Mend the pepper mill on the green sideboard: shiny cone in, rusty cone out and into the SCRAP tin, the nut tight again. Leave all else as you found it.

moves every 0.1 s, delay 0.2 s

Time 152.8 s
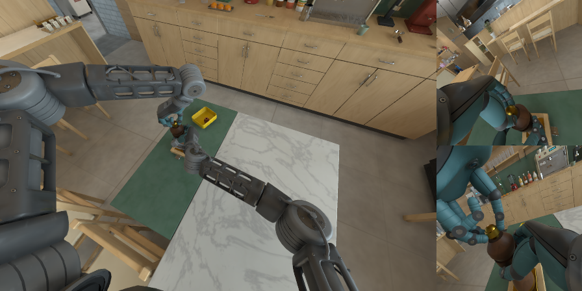C559 R456633344425552541548499588046t515516624i521577625m504576625r487572621e554601250 L457616344500600501599499511018t515471624i524438625m506438625r490459564e406547303 E525559

L499500500500554500500
L499500500500558500500r500500497e462500481
L500499500500559501500
L500499500501560501500e450521472
L500499500501560500500t500483495r500499498
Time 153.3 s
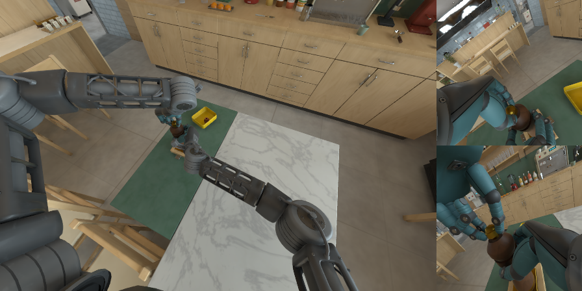C559 R456633344425552541548499588046t515516624i521577625m504576625r487572621e554601250 L456616344500600500585500447017t515471624i523438625m505439624r490459560e395546298 E525559

L500499500500559500500
L500499500500556500500
L500499501501552500500t499484495r500499499
L499499501501548499500
L499499501501545499500
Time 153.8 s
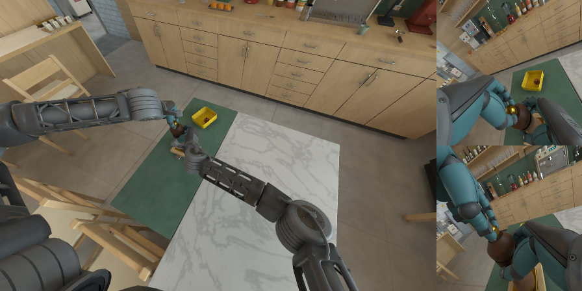C559 R456633344425552541548500588046t515516624i521577625m504576625r487572621e554601250 L457616344499600499496499400017t515470624i523438625m505439625r490458557e372559282 E525559

L499500501500542500500
L499500501500541500500
L500499501500541500500
L499500501500541500500
L499500501500542500500
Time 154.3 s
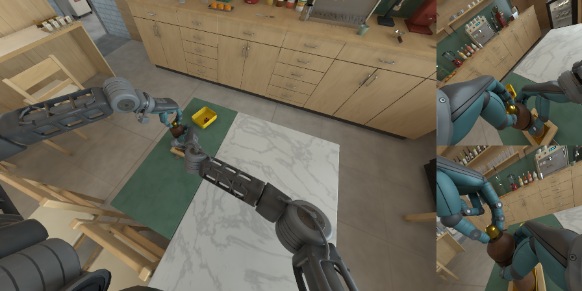C559 R456633344425552541548499588046t515516624i521577625m504576625r487572621e554601250 L457616344499600500425500434017t515470624i523438625m505438625r490458556e366565274 E525559

L499500501499545500500
L499500501499546500500
L500499501499531500500e517499520
L500499501500513500500t498485495i499510497r499499499
hold
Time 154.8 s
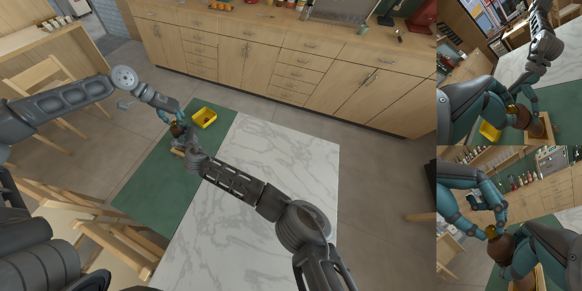C559 R456633344425552541548499588046t515516624i521577625m504576625r487572621e554601250 L456616344500600501400500507017t515470624i523438625m505438625r490458556e373561283 E525559

hold
L500500501500515500500
L499500501500531500500
L500500501499538501500e528492524
L500500501500539501500
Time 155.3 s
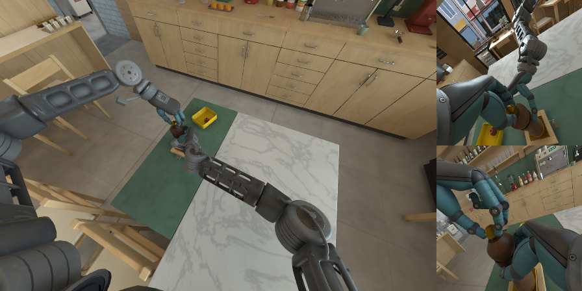C560 R456634344425552541548500588046t515516624i521577625m504576625r487572621e554602250 L457616344500600501403500526017t514470624i524438625m505438625r489457555e376562287 E525559

L500499501500539501500
L500500500500539501500
L500500501500539501500
L500500501500539501500e530494516
L500500500500538501500
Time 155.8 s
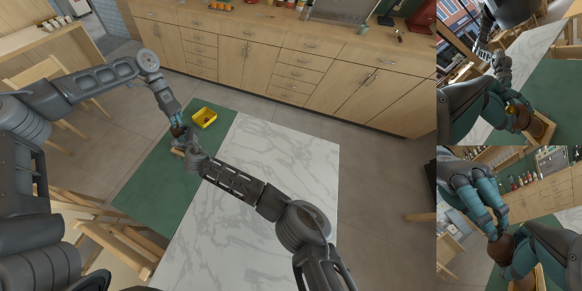C559 R456633344425552541548499588046t515516624i521577625m503576625r487572621e554601250 L457616344501600501442500582016t515470624i524438625m505438625r489457555e390559298 E525559

L499499500500536501500
L500500500500523501500t495485495m501509496
L501500501500509500500
hold
hold
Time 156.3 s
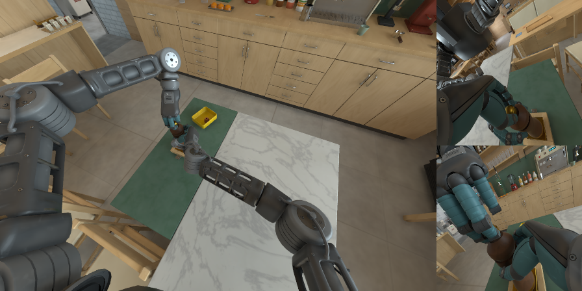C559 R456633344425552541548499588046t515516624i521577625m503576625r487572621e554601250 L456616344500600500500500600016t517470624i524439625m505438625r489457555e402558304 E525559

L501500500500512500500
L501500500500524500500t493485495i498508498m500508497
L501500501501529501500e513494504
L501500501501528501500
L501500500500518500500t491485495
